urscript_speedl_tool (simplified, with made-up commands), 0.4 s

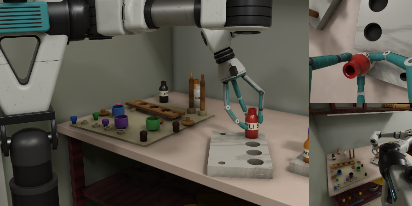R 286 392 1201, 37 91 -19, -77 41 49, 38, tips 0 -24 199, 21 14 199, -22 14 199. Base. Camera 467, -1 26 97, 100 3 0

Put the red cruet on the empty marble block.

speedl(in_tool([0.002, 0.010, 0.024, 0.00, 0.00, 0.00]), a=5)
rq_move(221)
set_thumb([0.000, 0.000, 0.000])
set_index([0.000, 0.000, 0.000])
set_middle([0.000, 0.000, 0.000])
set_base([0.000, 0.000, 0.000])
